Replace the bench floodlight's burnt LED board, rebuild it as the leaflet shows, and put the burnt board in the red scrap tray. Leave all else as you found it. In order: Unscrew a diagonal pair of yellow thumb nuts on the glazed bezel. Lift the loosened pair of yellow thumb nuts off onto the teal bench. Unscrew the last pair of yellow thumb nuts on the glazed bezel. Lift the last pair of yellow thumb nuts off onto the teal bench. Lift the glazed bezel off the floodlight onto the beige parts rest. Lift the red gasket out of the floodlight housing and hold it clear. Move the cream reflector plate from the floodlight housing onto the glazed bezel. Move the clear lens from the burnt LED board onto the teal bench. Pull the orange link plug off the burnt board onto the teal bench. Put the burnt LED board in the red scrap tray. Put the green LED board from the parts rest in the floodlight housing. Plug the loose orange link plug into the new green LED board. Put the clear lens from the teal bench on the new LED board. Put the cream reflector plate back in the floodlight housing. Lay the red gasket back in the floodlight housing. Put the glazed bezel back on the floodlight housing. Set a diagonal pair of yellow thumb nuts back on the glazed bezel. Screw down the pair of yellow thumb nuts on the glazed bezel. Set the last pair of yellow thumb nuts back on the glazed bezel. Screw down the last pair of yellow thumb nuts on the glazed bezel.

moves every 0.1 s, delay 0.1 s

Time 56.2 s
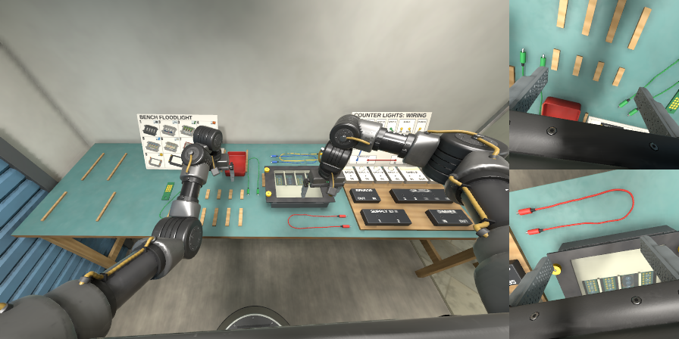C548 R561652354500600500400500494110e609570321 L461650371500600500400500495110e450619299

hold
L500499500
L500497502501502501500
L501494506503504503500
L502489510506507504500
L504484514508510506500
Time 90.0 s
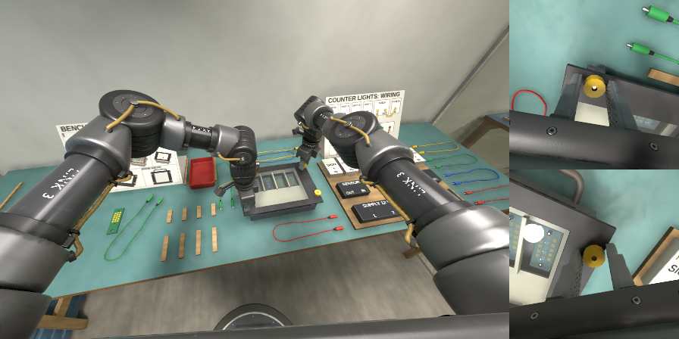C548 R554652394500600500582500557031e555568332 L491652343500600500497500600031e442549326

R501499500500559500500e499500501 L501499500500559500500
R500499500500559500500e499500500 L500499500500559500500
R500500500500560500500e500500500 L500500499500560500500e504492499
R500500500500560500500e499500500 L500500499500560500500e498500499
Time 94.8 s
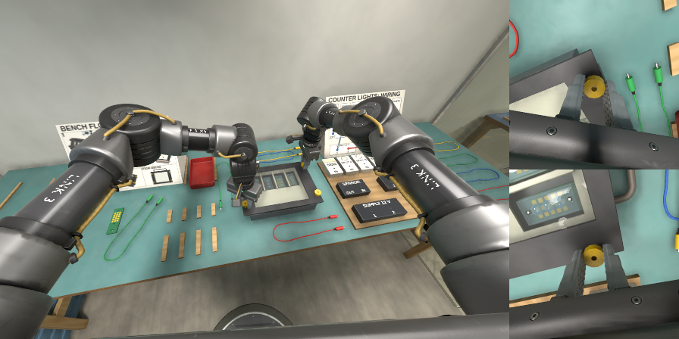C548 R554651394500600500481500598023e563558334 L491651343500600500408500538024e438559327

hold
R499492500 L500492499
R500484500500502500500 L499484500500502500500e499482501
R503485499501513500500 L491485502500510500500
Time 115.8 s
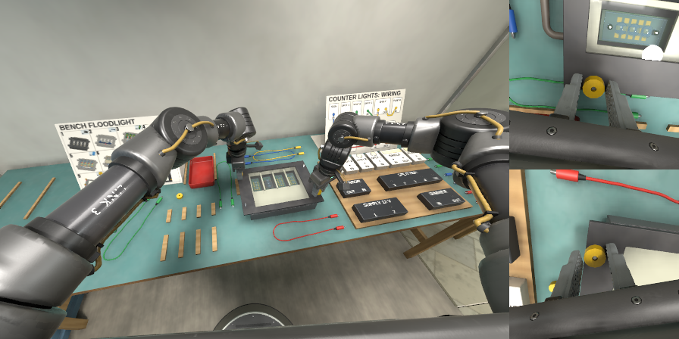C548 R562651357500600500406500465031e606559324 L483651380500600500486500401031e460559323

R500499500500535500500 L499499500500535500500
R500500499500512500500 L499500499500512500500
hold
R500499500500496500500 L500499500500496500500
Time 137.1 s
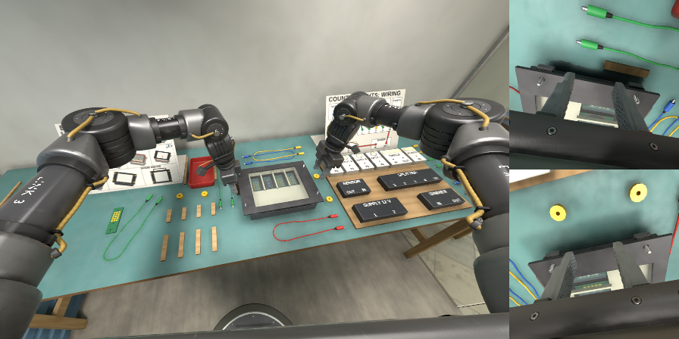C548 R565645377487599497520500402048e599555327 L480645359513599503480500598048e422560326

R500500499
R500501499 L500501500
R499510500 L501510500
R499519500 L502519501
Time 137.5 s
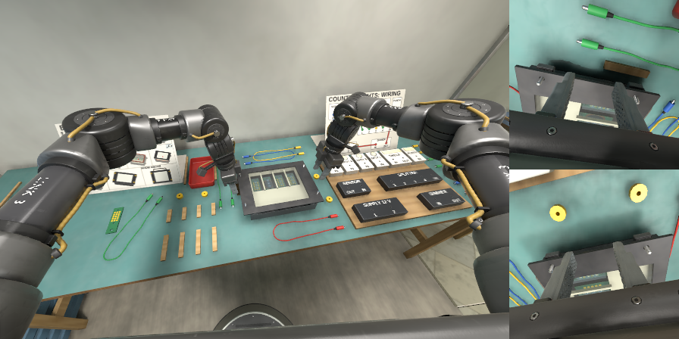C548 R565646377487599497520500402048e599556327 L480646360513599503480499598048e422561326

R499521500 L502520502
R499517500 L501517501
R498511499 L500512500
R499507499 L501507499
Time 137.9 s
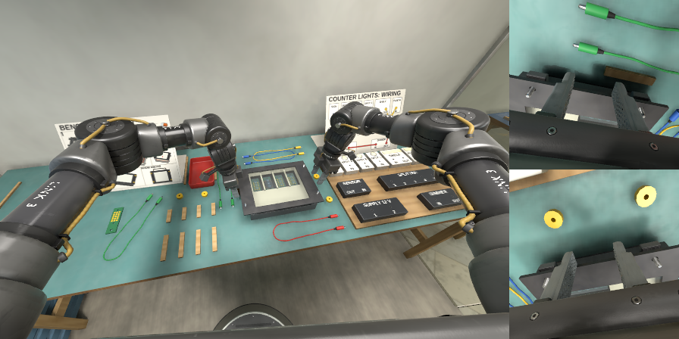C548 R564654377487599497520500402048e597561327 L480654360513599503480500598048e424566325

R497503499 L504502500
R494501498 L506500501
R493500498 L507500502
R493500499 L507500501
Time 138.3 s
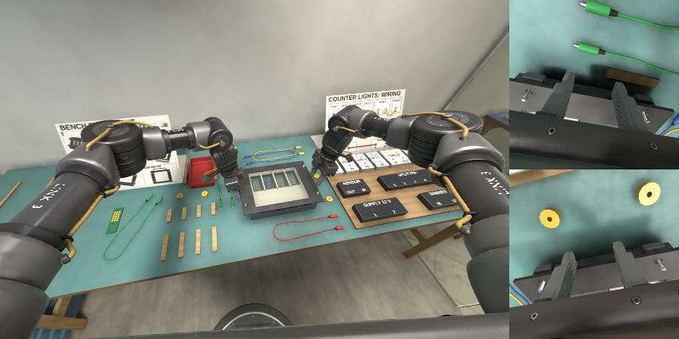C548 R563655377487599497520500402048e597562328 L482655360513599503480500598048e426567326

R493500499500500501500
L507500501
hold
hold
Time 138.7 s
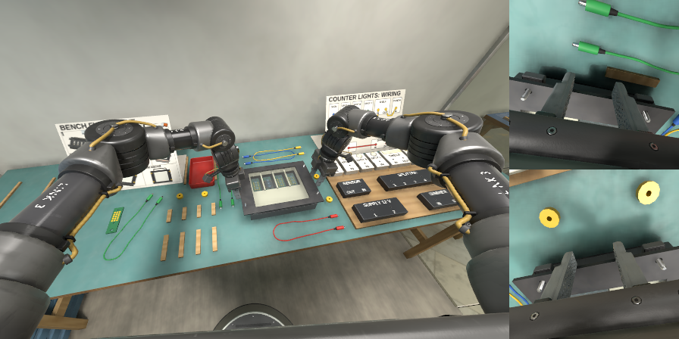C548 R563655377488599497520500402048e597562328 L482655361511599503480500598048e427566326

R492494499 L507494501
R493488499 L507488501
R493484499 L507484501e498488501
R491483498 L506482500
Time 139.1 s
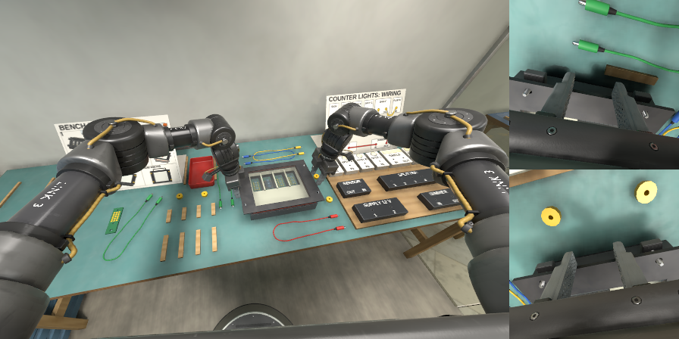C548 R563652376488599497520500402048e598560327 L482652360511599502480500598048e427564325

R486482496 L501481497
R478482493 L493482494
R468488488 L483488490
R459494484 L474493486
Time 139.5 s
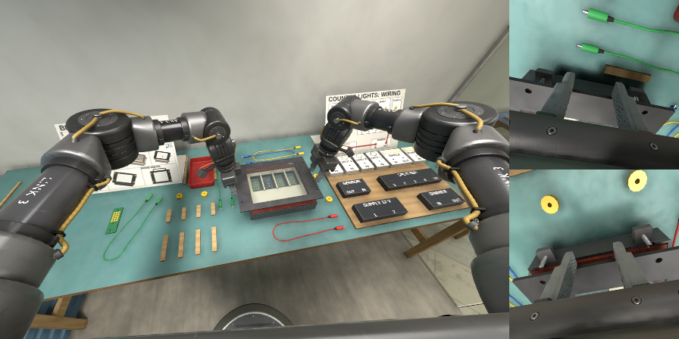C548 R557647374488599498519500402048e597557328 L476646358511599503480499598048e419560325

R455497482 L470497483
R455497482e486500506 L470497483500500497500
R456497482 L471497483
R457497482 L472497484
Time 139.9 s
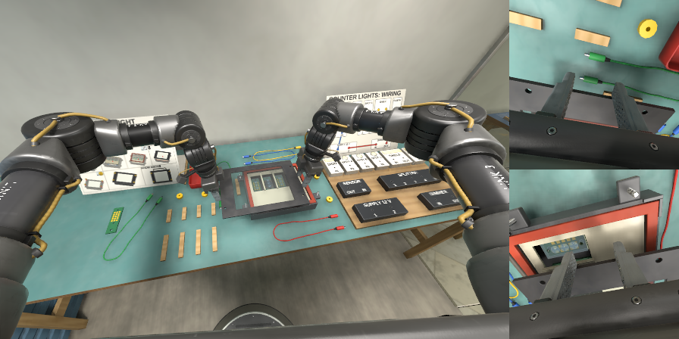C548 R544646367489599497519500402048e594557329 L463646351511599503480500598048e407560322

R456498482 L471497484e465497486
R455498482 L470497483e465496484
R455497482 L470497483e465498482
R455497482 L470498483e466501480
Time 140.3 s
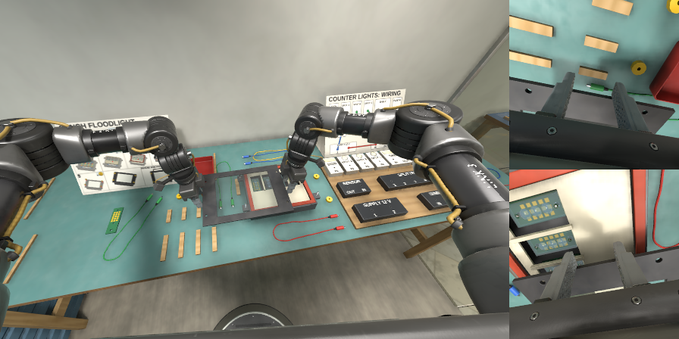C548 R529647360489599497519500402048e586558331 L447646344511599503480500598048e391560316

R455497481 L470498483e467499479
R456497482 L471497484
R456498481e473499503 L471498483
R456497482e470493503 L471497484
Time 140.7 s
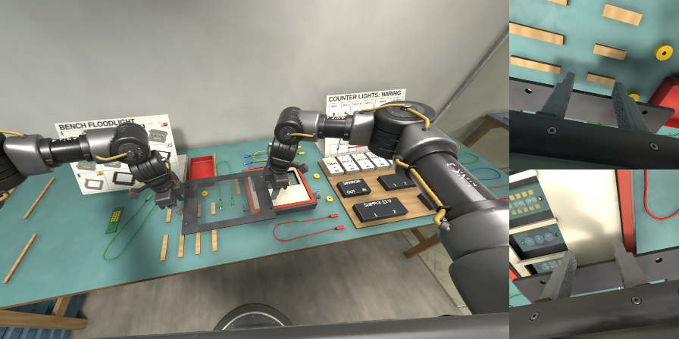C548 R511646352489599497520499402048e573559333 L430646336511599503480500598048e373558304

R455497482e468495502 L470497483
R455497481 L469497483
R455497481 L470498483
R456497481 L471498484
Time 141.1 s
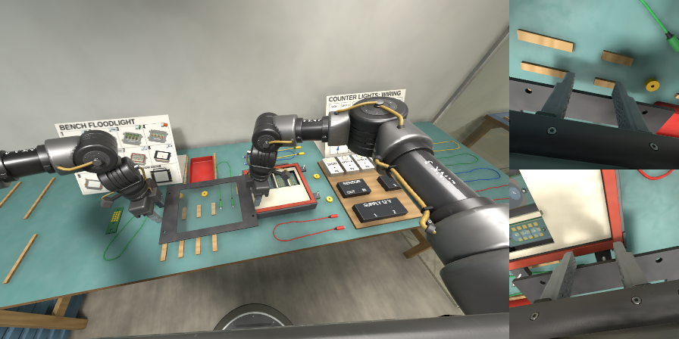C548 R496646345489599497520499402048e560558334 L414646329511599503480500598048e362558292

R456497481 L470498484
R455497481 L470498484
R455497481 L470498483
R456498482 L471499483
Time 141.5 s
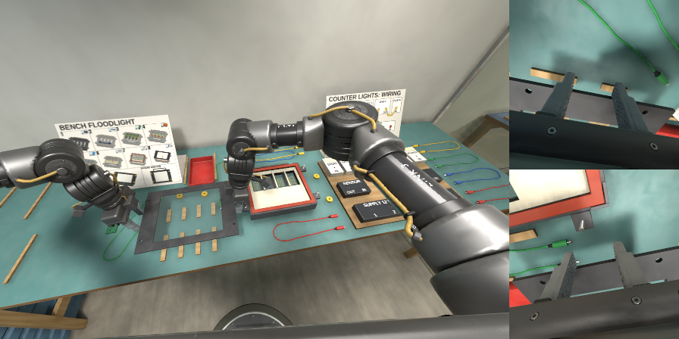C548 R480646337489599497520499402048e545560331 L399646321511599503480500598048e352557278

R458504482 L472505484
R461512483 L476512486
R471522488 L486522491
R481528493 L496529496e499510496
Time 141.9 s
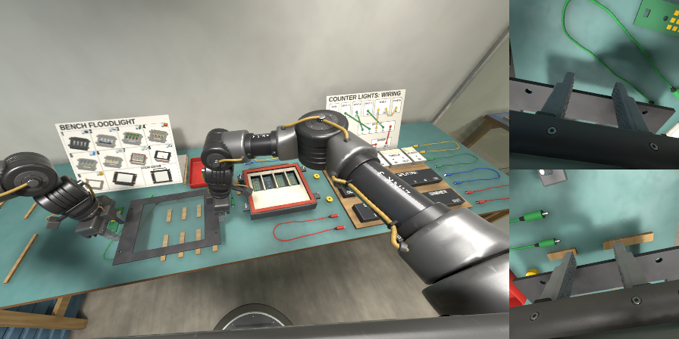C548 R468652332489599497520499402048e533565328 L386652315511599502480500598048e347560268

R489527497 L503527500e502509503
R492520498 L507520502e502508503
R493509498 L508510501e502504504
R493501497
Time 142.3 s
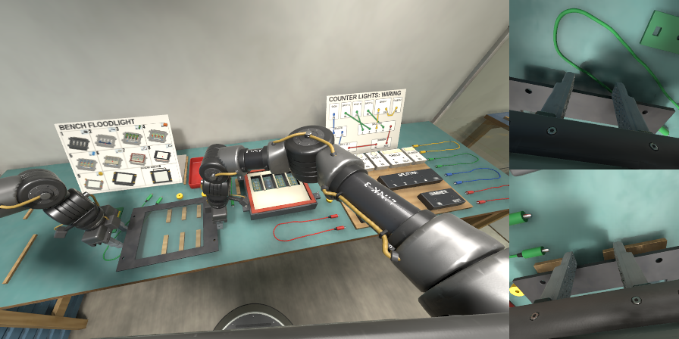C548 R466662331489599497520499402048e530570325 L385662314511599502480500598048e348562268

hold
hold
hold
R493503499 L507503503
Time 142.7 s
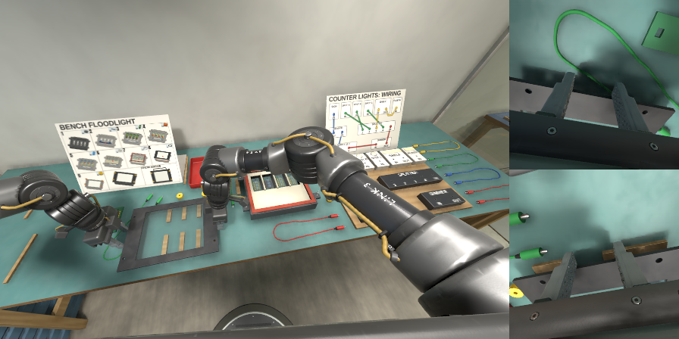C548 R466662331489599497520500402048e530571325 L385662315511599502480500598048e348562269

R492507499 L506507504
R492508498 L506508503
R492506498 L506507502
R493506497 L507506502
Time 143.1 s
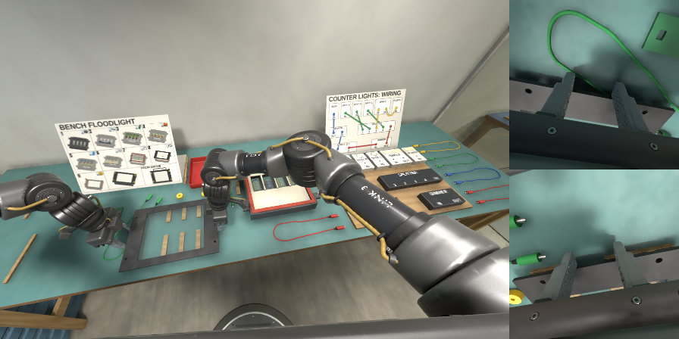C548 R466666332489599497520500402048e530574324 L385666315511599502480500598048e349564270

R493506497 L508506502
R493503497 L508503501
L507501501
L507501502501501497500
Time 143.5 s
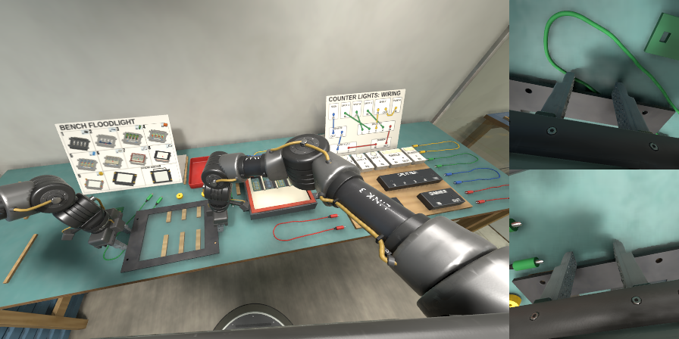C548 R466668332488599497520500402048e529575325 L384667316511599502480500598048e349565271

hold
hold
R496500498 L504501501
R499500499 L501501500
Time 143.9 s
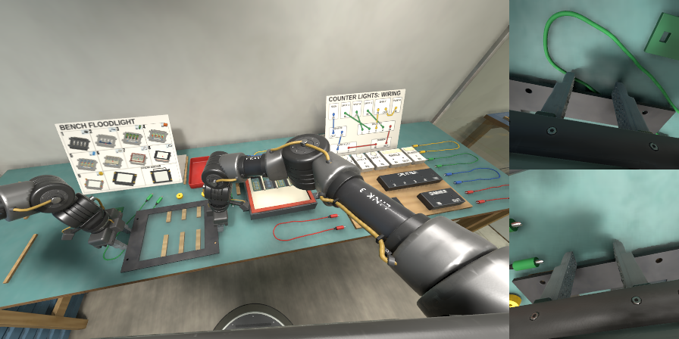C548 R466668332488599497520500402048e530575325 L385667316512599502480500598048e349565271

R502500500 L498501500
R504499500 L495500499
R505493501 L495495499
R503486501 L496487499
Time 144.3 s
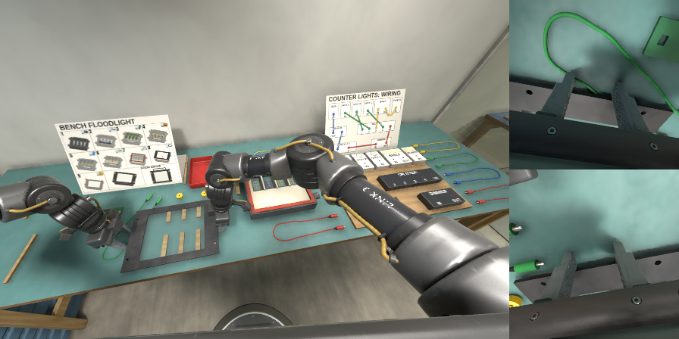C548 R467666332486599497520500402048e533574326 L383666315513599502481500598048e348565269

R501477501 L498478499
R502469500 L501471499
R504460502500497500500 L504463502500502500500
R509456507501493499473 L508459504500505501472
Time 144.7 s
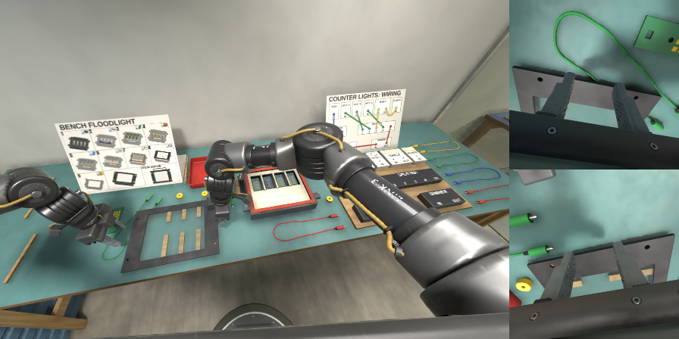C548 R468653332486599497521500402048e536566328 L383654315514599503482500598048e346560266

R520465517502483499500 L519464509501513502500
R531477526503473498500 L531474515502521503500e511488526
R539489532504468498500e524476507 L539486519502526503500e518490537
R541496535504466498500e523478506 L543494521502528503500
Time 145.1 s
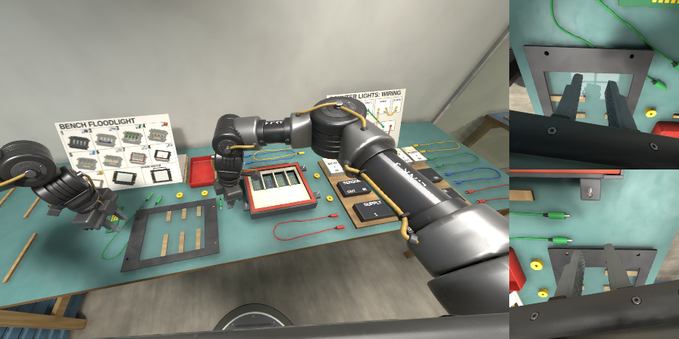C548 R478641341489599498549503413021e542556331 L393642320511599503504497600022e349554272

R540500534504465498500 L544499520502529503500
R540501532503465498500 L543502519502529504500
R540499533503465498500 L543500520502529503500e535493543
R540499534503465498500 L543500520501529503500e538489542
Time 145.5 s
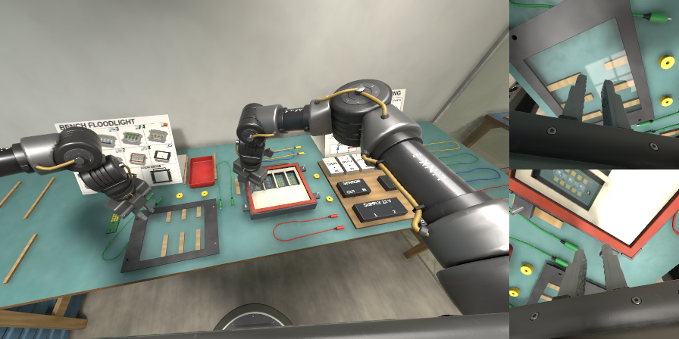C548 R498642357493600498589505455021e553548333 L414642330507600501551495586020e364553295

R541500534503464497500 L543499521501529503500e540490539
R541499534503464497500 L544499521501529503500e542494536
R539500532502466498500 L541500519501528503500e541497531
R536499530502468498500e506499501 L538500517500526503500e541495526
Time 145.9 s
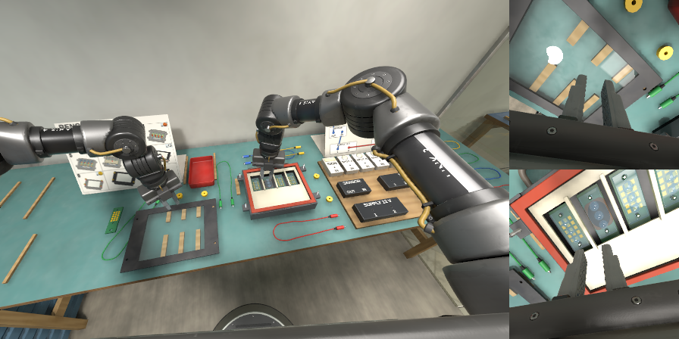C548 R513642370497600499600503500021e556544333 L430642338503600501580497560020e377550307

R529499524501474498500e504504501 L530499513500520502500e532496519
R521501517501481498500e502508501 L521500509500515501500
R511500509501490499500 L511500505
L503500502500502500500
